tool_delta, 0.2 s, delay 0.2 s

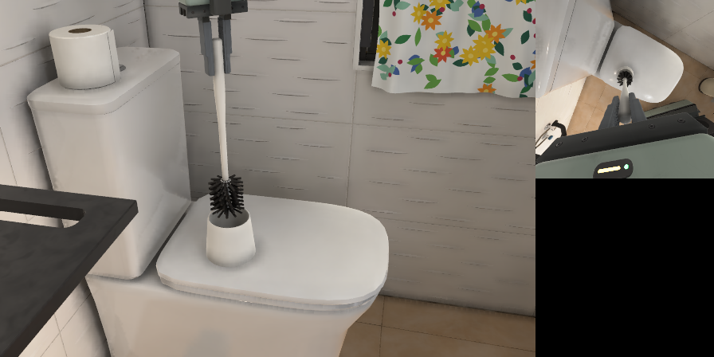R -96 268 912, 1 100 0, 89 -1 45, 20. Camera 694, -1 48 87, 100 1 0

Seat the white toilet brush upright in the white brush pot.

R500500544500500500480
